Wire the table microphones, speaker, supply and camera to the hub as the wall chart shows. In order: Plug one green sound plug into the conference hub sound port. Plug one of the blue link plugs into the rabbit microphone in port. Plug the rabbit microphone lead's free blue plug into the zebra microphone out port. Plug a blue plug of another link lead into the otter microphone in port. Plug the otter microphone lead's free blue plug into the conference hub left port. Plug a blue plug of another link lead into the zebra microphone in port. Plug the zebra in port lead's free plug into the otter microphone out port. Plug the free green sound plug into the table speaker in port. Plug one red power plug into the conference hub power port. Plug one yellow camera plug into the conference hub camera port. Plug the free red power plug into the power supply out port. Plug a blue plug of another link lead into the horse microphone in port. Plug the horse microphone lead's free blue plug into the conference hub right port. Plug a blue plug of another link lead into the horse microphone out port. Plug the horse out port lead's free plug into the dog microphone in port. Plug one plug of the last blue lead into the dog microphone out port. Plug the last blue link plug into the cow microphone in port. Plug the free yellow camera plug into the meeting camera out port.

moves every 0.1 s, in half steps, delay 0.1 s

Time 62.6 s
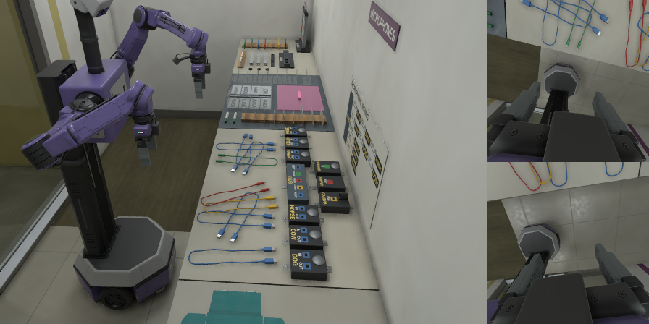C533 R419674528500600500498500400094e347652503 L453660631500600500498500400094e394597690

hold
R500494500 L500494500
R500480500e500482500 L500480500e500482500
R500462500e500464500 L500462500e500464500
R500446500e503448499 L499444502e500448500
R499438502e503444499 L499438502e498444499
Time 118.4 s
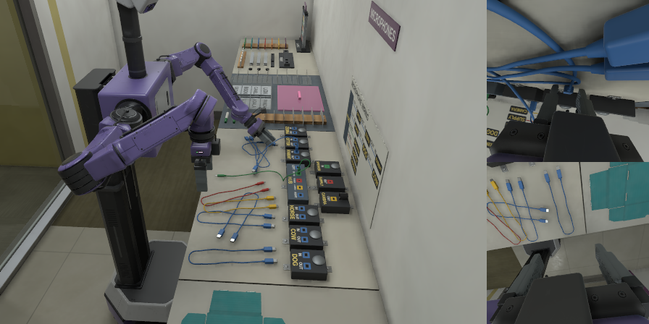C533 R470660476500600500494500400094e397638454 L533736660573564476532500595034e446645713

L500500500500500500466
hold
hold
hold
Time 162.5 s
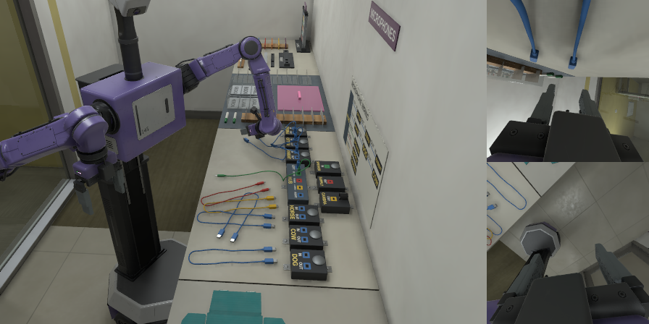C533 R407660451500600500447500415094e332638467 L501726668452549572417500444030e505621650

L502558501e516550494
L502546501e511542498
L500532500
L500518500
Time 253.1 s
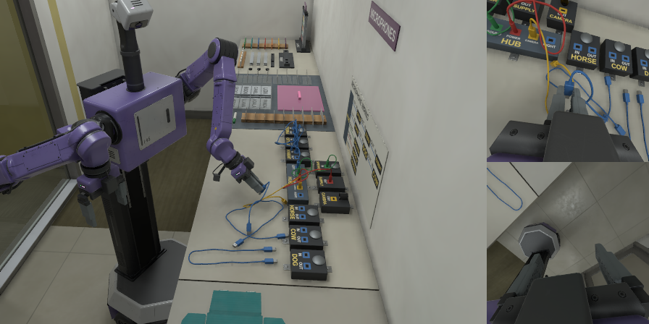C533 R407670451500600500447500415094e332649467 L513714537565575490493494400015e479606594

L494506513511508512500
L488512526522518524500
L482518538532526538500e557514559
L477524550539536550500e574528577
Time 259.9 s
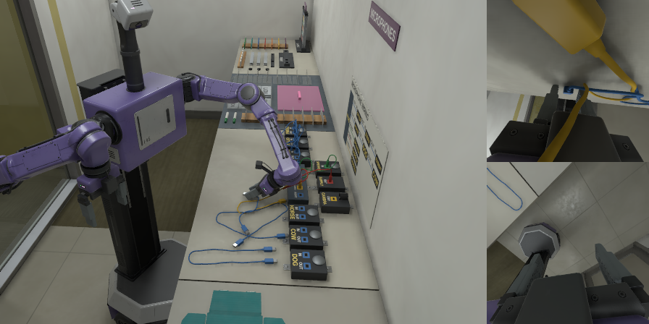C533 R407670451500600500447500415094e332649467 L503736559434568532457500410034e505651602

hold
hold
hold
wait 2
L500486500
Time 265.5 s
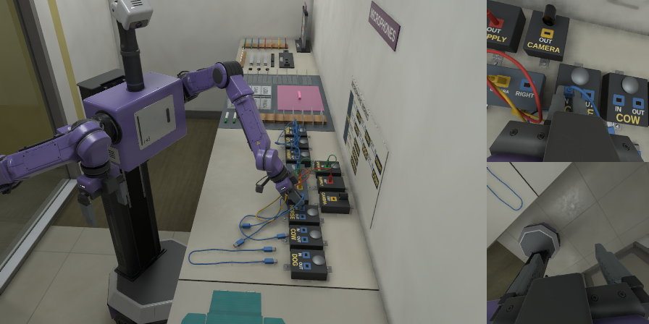C533 R407670451500600500447500415094e332649467 L550724529558581496493500400015e484622583

hold
hold
L499502502501500503500
L499504502
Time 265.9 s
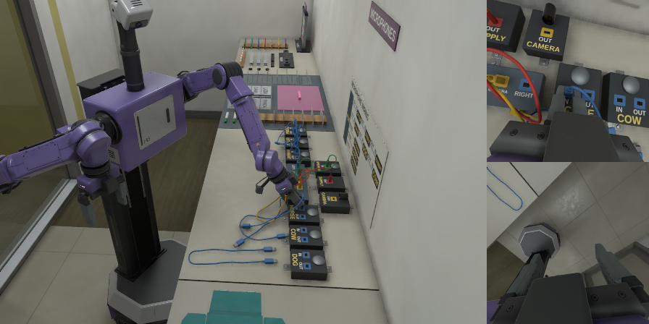C533 R407670451500600500447500415094e332649467 L550724529559581496493500400015e483623583

L499518502502500501500
L497530501
L497540501503500499500e507528490
L494540501e512528496
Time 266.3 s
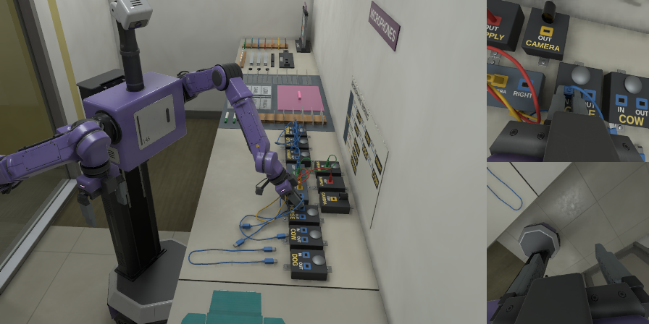C533 R407669452500600500447500415094e332648467 L550726529560580496493500400015e483624582

L494544501e518526505
L494538501e521522509
L494538501
L494536501
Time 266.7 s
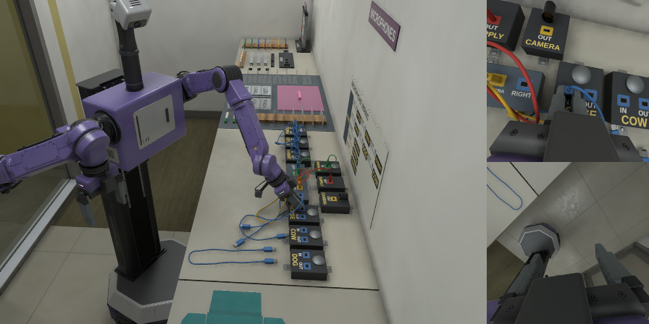C533 R406669452500600500447500415094e332649467 L550727529562579496493500400015e484626582

L496526502
L499514502
L502504501
L502498501
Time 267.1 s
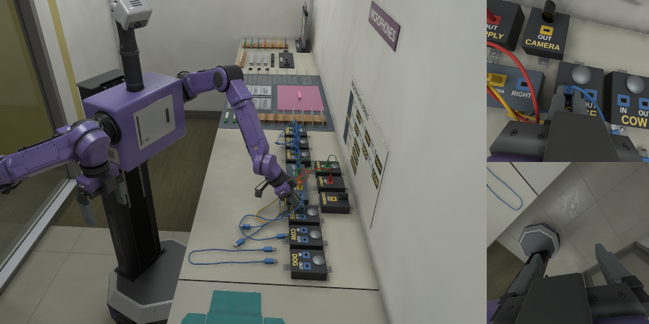C533 R407670452500600500447500415094e332649467 L550727529560580496493501400015e485625583

L502496501
hold
hold
hold
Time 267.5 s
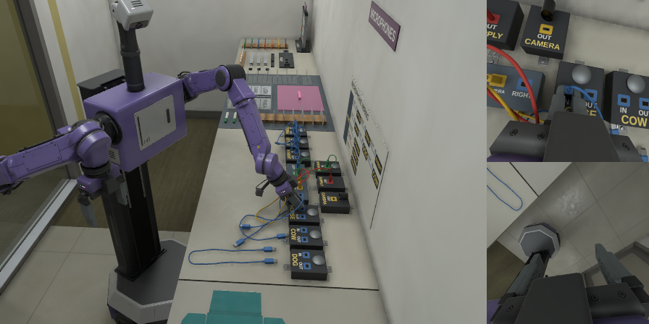C533 R407670451500600500447500415094e332649467 L550727529558581496493501400015e486625584

L500496500500500500513
hold
hold
L499500502
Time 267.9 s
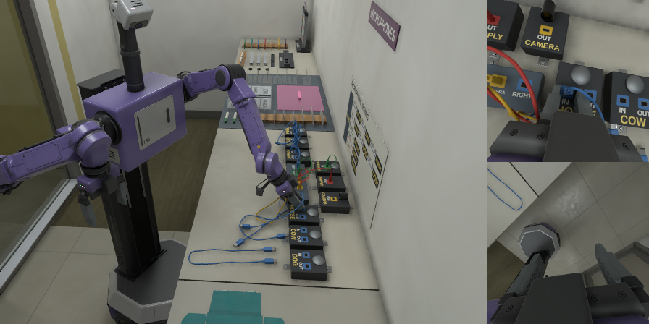C533 R407670451500600500447500415094e332649467 L550726529558581496493501400028e486625584

L496494502
L489484502
L470464502
L447442501503502499500e471442515
L429432499508510498500
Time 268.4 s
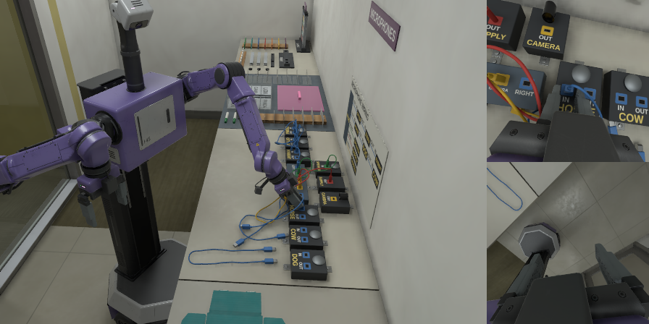C533 R407670451500600500447500415094e332649467 L547723529558581496493501400028e483620585

L424436496517520499500
L436454489530534498500
L457474481542550499500
L477490473550560497522
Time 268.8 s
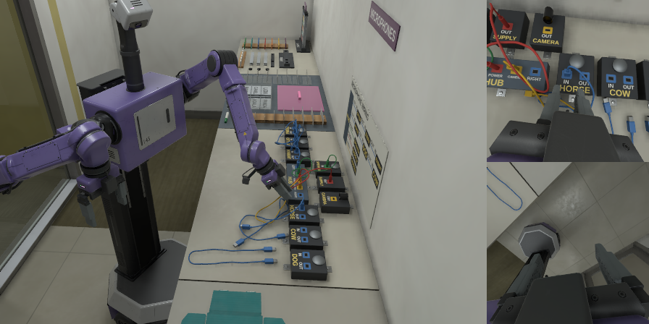C533 R407670452500600500447500415094e332649467 L536713528559581497480512403028e478612587

L488498471554566497500
L494502470556568498500e522528495
L494502470556568498500e524532496
L495500471556568498500
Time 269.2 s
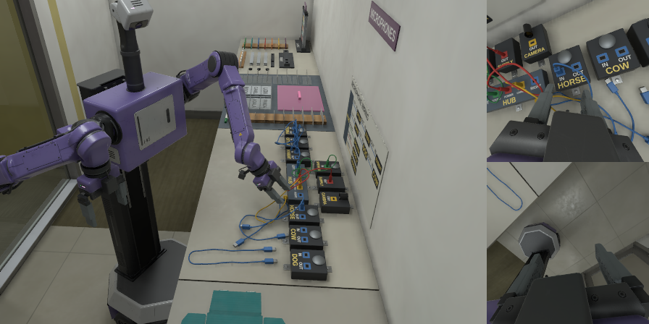C533 R407670451500600500447500415094e332649467 L533712524560580500447539425050e481616586

L496500469556570498500
L495500468558570500500
L495502468557568501500
L494502470557568501500
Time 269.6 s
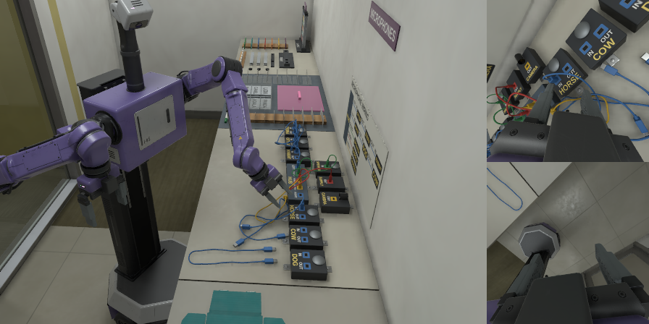C533 R407670451500600500447500415094e332649467 L533712518560580502425558467050e483622584

L495502471557568501500e512538486
L494500470558568502500
L496500469558568502500
L496500469558568502500
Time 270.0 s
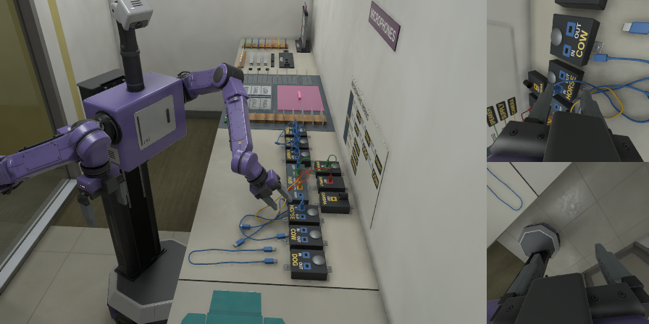C533 R407670451500600500447500415094e332649467 L532713513561579505421559517050e485628581

L494500470557568504500
L494500470559568505500
L494500470559568505500
L494504470559566505500e493546478
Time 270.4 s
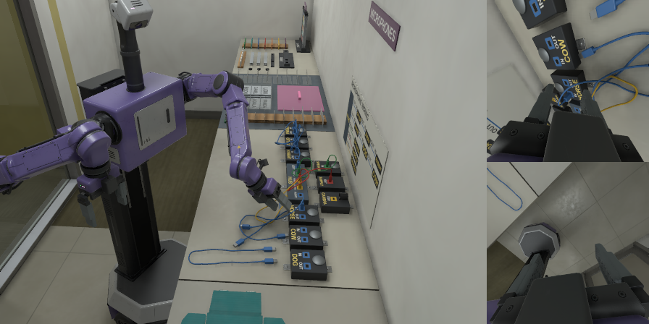C533 R407670451500600500447500415094e332649467 L531713508561579508436543564050e484634578

L494508470559566505500
L495522471556562506500
L496546473549556506500
L497558479537544505500
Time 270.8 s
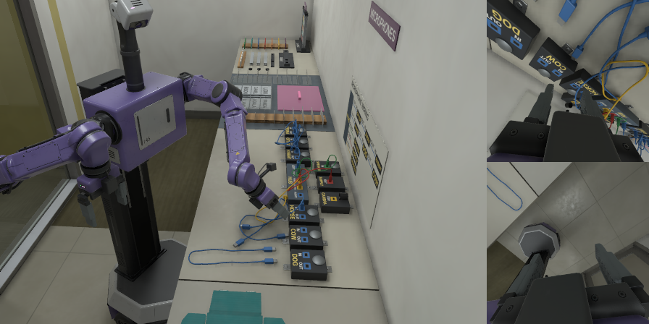C533 R407670451500600500447500415094e332649467 L530715503562577511465515592050e481643573

L497558486527530503500
L498542492514518500500
L499524497
hold
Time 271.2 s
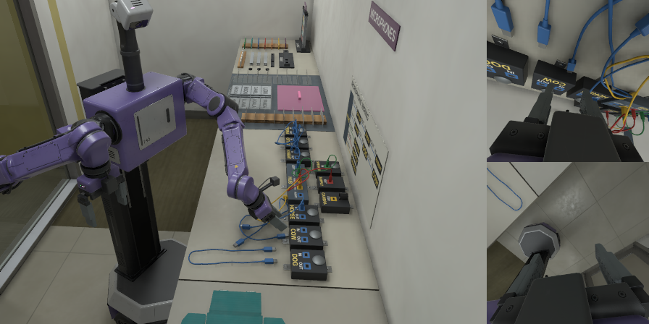C533 R407670451500600500447500415094e332649467 L529724501563577512481500598050e479651571

hold
hold
L500488500
L500470500
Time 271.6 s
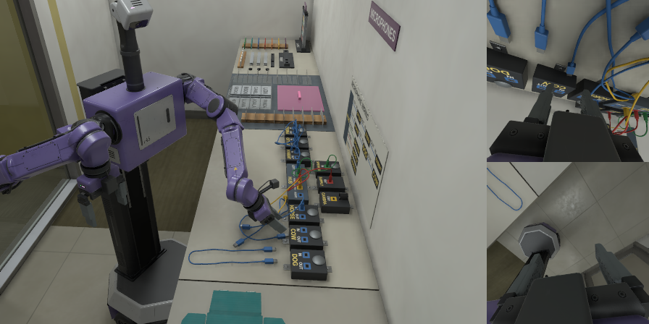C533 R407670451500600500447500415094e332649467 L529724501563577512482500598050e479651571

L500438500
L499410502e513446516
L501388503
L501386503
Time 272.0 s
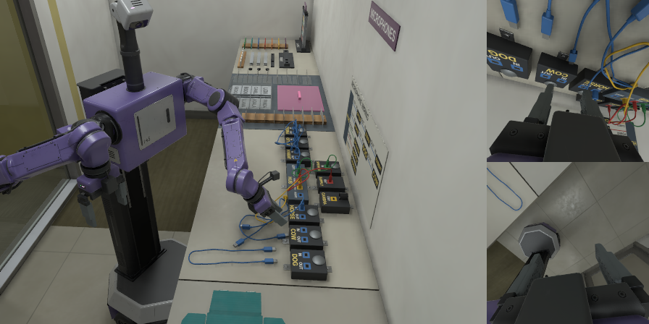C533 R407670451500600500447500415094e332649467 L529711501563577512482500598050e480643573

L500404500
L500432500
L500462500502500501500
hold
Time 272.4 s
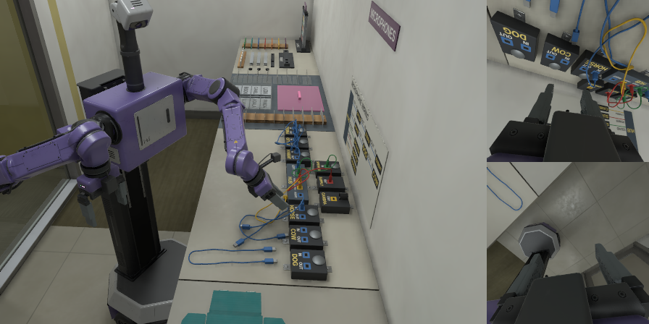C533 R407670451500600500447500415094e332649467 L529698501563577512482500598050e480636574

hold
hold
hold
B500500499
B500500490
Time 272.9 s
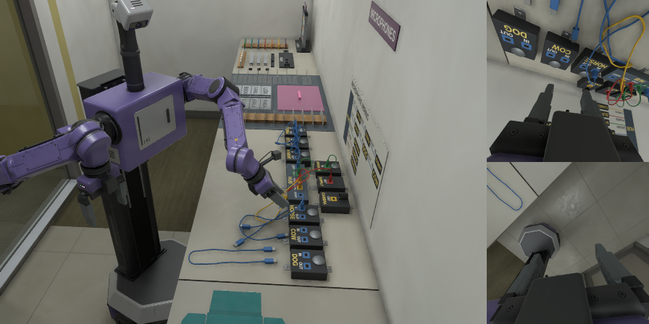C533 R407670451500600500447500415094e332649467 L529697501563577512482500598050e480636574

B500500472
R497500501 L497500498 B500500454
R494500498 B500500442
L493498496 B500500438
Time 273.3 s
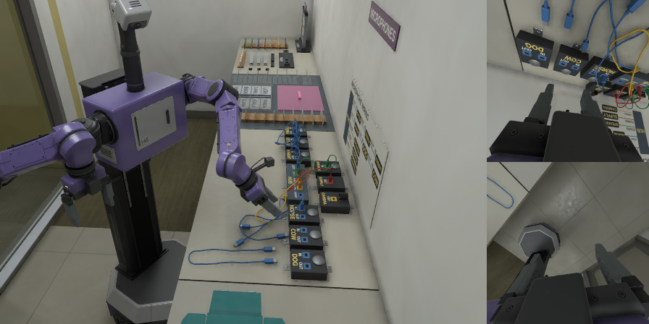C533 R391670451500600500437500422094e318649475 L518698485564577505493500600050e478636564

B500500442
B500500455
L505500503 B500500473
hold
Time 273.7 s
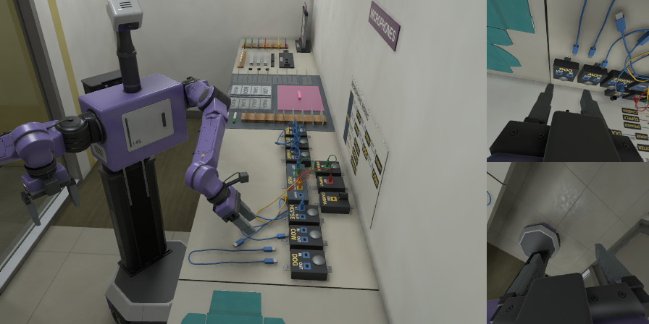C533 R372670452500600500427500431094e303649486 L502697468564577496507499600050e473636552

R504500501 L507500504
R504500501
L502500501
hold
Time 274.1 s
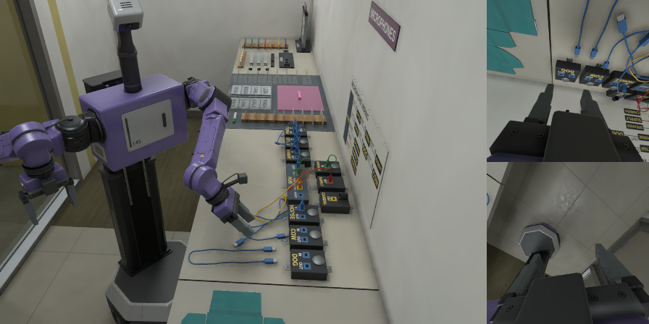C533 R372670452500600500427500431094e303649486 L503697469564577496507500600050e474635552

hold
hold
hold
L508504510500498500500
L516508520499496497500
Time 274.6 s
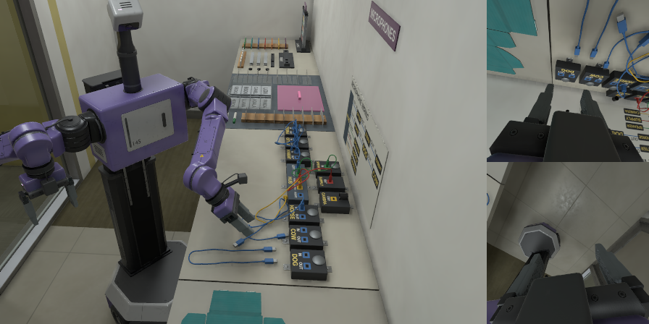C533 R372670452500600500427500431094e303649485 L503698469564577496507500600050e474636552

L533518541502490494500
L552528560501484491500
L569538581500480488500
L579544595502476487500e547482531
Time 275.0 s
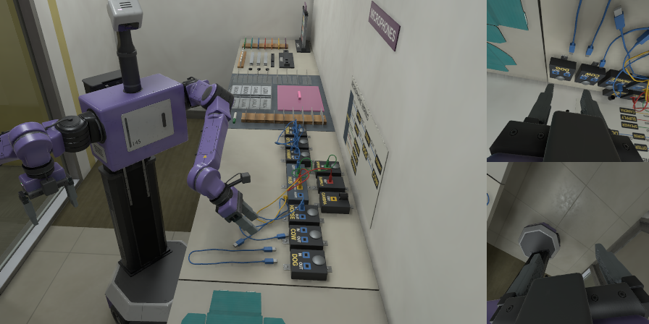C533 R372670452500600500427500431094e303649485 L509701475567574500501499600050e478632555

L583554603503476485500e547490531
L583562603501476484500e543500526
L577578591501478484500e533518515
L562588577502482487500
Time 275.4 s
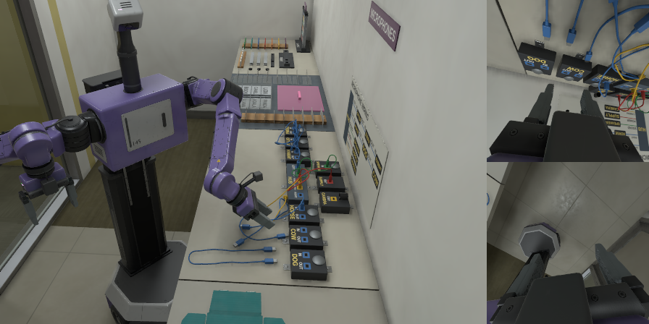C533 R372670452500600500427500431094e303649486 L522710492572568509488499599050e486632560

L544582553501488491500
L524564533502492494500
L512536515499496497500
hold
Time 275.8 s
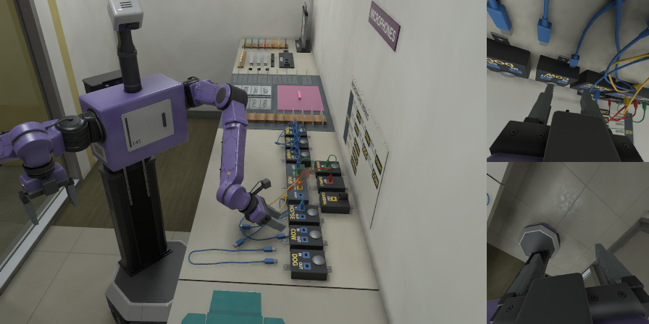C533 R372670452500600500427500431094e303649486 L530723500575564515480500598050e487637559

hold
hold
hold
L500524500500500500484
L499548502501498498500
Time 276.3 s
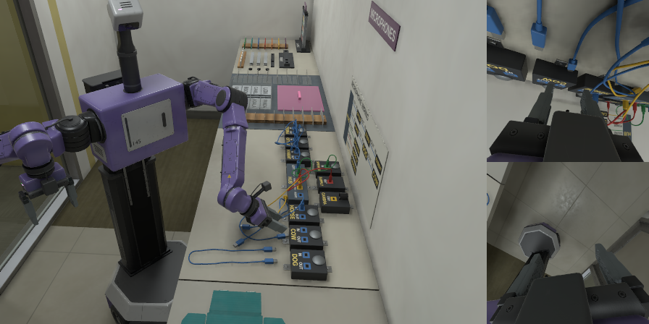C533 R372670452500600500427500431094e303649486 L530724501575564515480500598050e487638559

L499562502
L500558500e496550488
L500546500
L500532500
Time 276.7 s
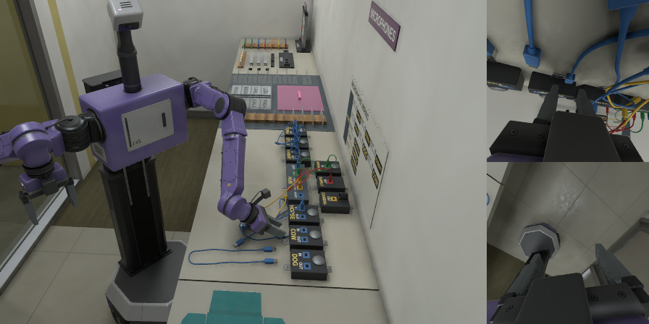C533 R372670452500600500427500431094e303649486 L530733501575564516479500598034e486646557

hold
L500508500
hold
hold
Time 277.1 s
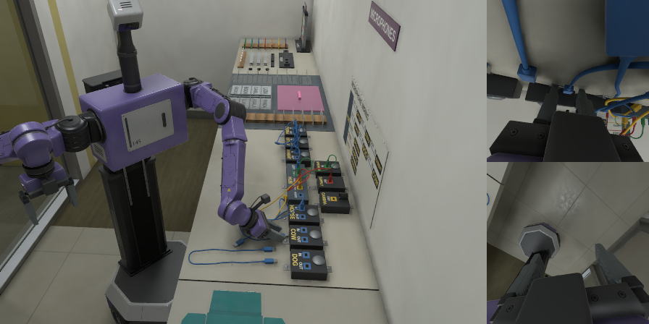C533 R372670452500600500427500431094e303649486 L530736501575564516479500598034e486648556

hold
L499500502500500500466
hold
hold
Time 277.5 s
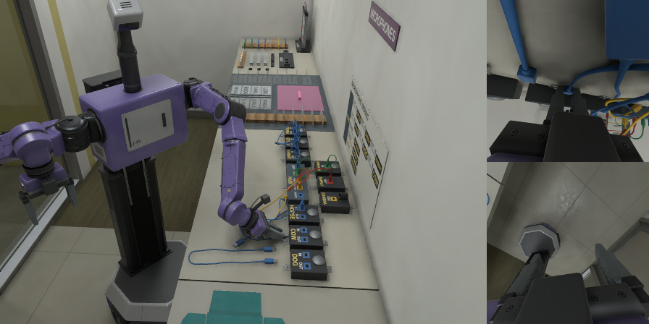C533 R372670452500600500427500431094e303649486 L530736501575564516479500598015e486648556

hold
hold
hold
L500486500
L500470500
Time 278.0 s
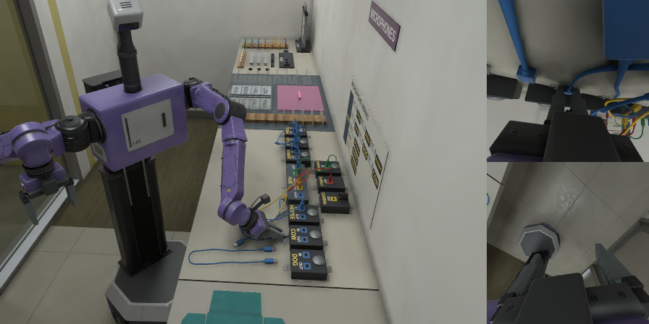C533 R372670452500600500427500431094e303649486 L530736501576564516479500598015e486647556

L500438500
L502410501e508434520
L502386504496496499500e510418528
L502380508488490500500e512414537
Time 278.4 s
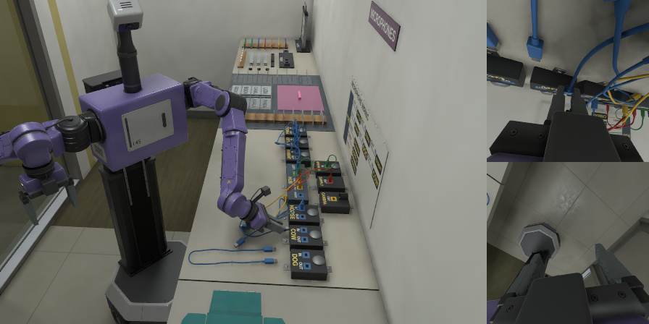C533 R372670452500600500427500431094e303649485 L530723501575564516479501598015e487637559

L504394519475480498500e508414539
L506418530460468495500
L510450543447458494500
L510474550437450494500
